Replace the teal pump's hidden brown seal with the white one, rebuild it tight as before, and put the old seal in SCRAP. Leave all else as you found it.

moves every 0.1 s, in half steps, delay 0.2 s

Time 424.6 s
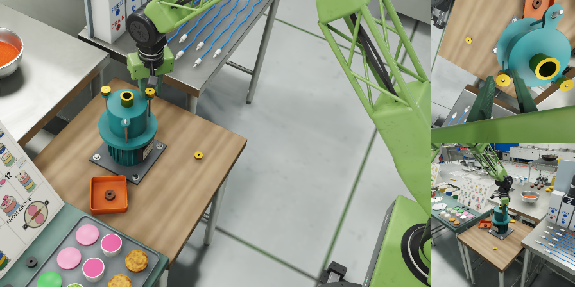C551 R482742477500600500416500446034e553598435

R500500500500420500500
R500500500500420500500
R500500500500420500500
R500500500500420500500
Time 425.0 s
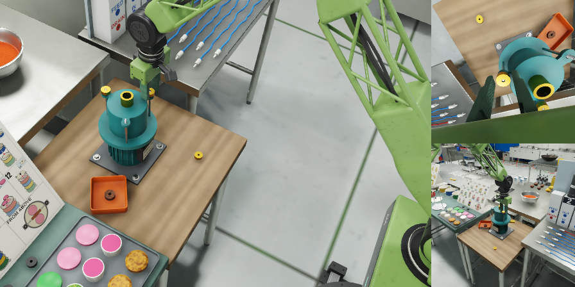C551 R482742478500600501462500408034e553598435

R500500500500420500500
R500500500499420499500
R500500500500422500500
R500500500500422500500
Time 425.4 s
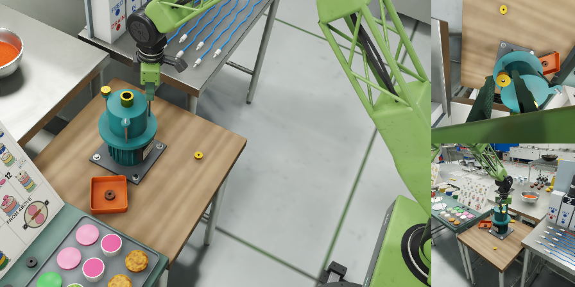C551 R482742478500600500522500402034e553598435

R500500500500420500500
R500500500500420500500
R500500500500420500500
R500500500500420500500
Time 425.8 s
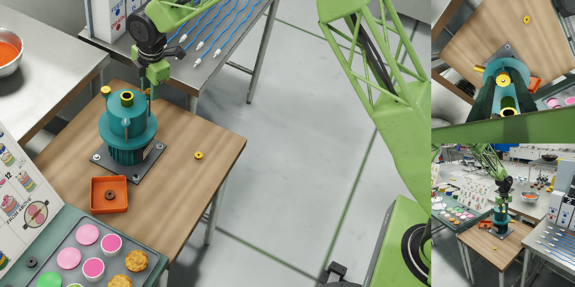C551 R482742478500600500574500433034e553598435

R500500500500420500500
R500500500500420500500
R500500500500420500500
R500500500500422500500
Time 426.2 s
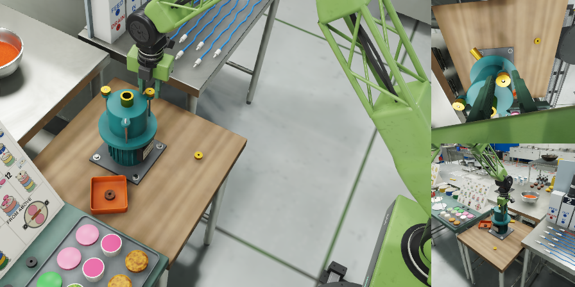C551 R482742478500600500599500487034e553598435

R500500500499422501500
R500500500499422501500
R500500500500448500500
R500500500500480500500
